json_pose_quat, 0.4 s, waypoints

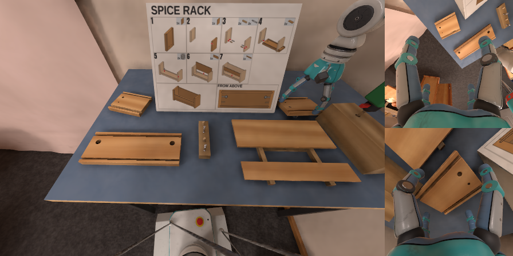R 464 -416 45, -9 1 -100, 99 -6 -9, 112, tips 0 -63 123, 73 0 123, 0 63 123, -73 0 123. L 495 223 350, 0 0 -100, 0 -100 0, 126, tips 0 73 123, 73 0 123, 0 -73 123, -73 0 123. Base. Head -5 52. Camera 151 -7 330, 61 -5 -79, -9 -100 0
{"right": {"position": [0.464, -0.416, 0.045], "rotation": [0.033, -0.726, -0.686, 0.030], "gripper": 0.112, "thumb": [0.000, -0.063, 0.123], "index": [0.073, 0.000, 0.123], "middle": [0.000, 0.063, 0.123], "ring": [-0.073, 0.000, 0.123]}, "left": {"position": [0.495, 0.223, 0.350], "rotation": [0.000, -1.000, 0.000, 0.001], "gripper": 0.126, "thumb": [0.000, 0.073, 0.123], "index": [0.073, 0.000, 0.123], "middle": [0.000, -0.073, 0.123], "ring": [-0.073, 0.000, 0.123]}, "base": [0.000, 0.000, 0.000], "head": [-0.089, 0.907]}

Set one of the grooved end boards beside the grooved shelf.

{"right": {"position": [0.462, -0.415, 0.023], "rotation": [0.033, -0.727, -0.686, 0.030], "gripper": 0.113, "thumb": [0.000, -0.063, 0.124], "index": [0.072, 0.000, 0.123], "ring": [-0.072, 0.000, 0.123]}, "head": [-0.091, 0.908]}
